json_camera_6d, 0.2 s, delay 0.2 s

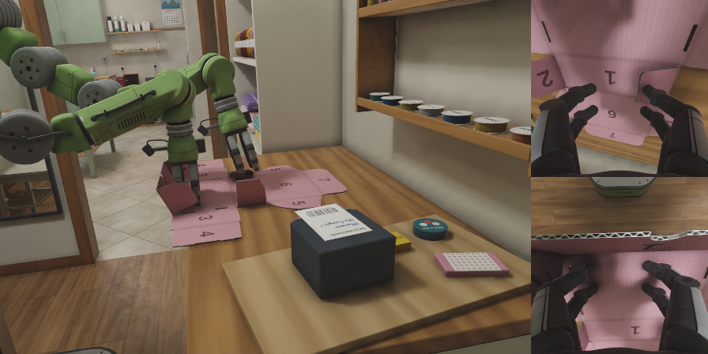R -186 44 951, 7 94 33, -17 -32 93, 66, tips 18 -41 146, 18 41 146, -18 42 147, -18 -41 146. L -50 -28 1018, 30 94 15, -16 -11 98, 65, tips 18 40 147, 18 -41 147, -18 -41 147, -18 41 147. Base. Camera 1193, -6 -94 -32
{"right": {"position": [-0.186, 0.044, 0.951], "rotation": [-0.983, 0.122, -0.140, -0.173, -0.316, 0.933], "gripper": 0.066, "thumb": [0.018, -0.041, 0.146], "index": [0.018, 0.041, 0.146], "middle": [-0.018, 0.042, 0.147], "ring": [-0.018, -0.041, 0.146]}, "left": {"position": [-0.050, -0.028, 1.018], "rotation": [-0.942, 0.316, -0.118, -0.160, -0.110, 0.981], "gripper": 0.065, "thumb": [0.018, 0.040, 0.147], "index": [0.018, -0.041, 0.147], "middle": [-0.018, -0.041, 0.147], "ring": [-0.018, 0.041, 0.147]}, "base": [0.000, 0.000, 0.000]}

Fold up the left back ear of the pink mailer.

{"right": {"position": [-0.187, 0.061, 0.955], "rotation": [-0.983, 0.111, -0.145, -0.172, -0.307, 0.936], "gripper": 0.070, "thumb": [0.018, -0.041, 0.146], "index": [0.018, 0.044, 0.148], "middle": [-0.018, 0.041, 0.146], "ring": [-0.018, -0.038, 0.147]}, "left": {"position": [-0.045, -0.009, 1.014], "rotation": [-0.942, 0.316, -0.116, -0.161, -0.118, 0.980], "gripper": 0.064, "thumb": [0.019, 0.039, 0.147], "index": [0.018, -0.041, 0.147], "middle": [-0.018, -0.041, 0.147], "ring": [-0.018, 0.041, 0.147]}, "base": [0.000, 0.000, 0.000]}
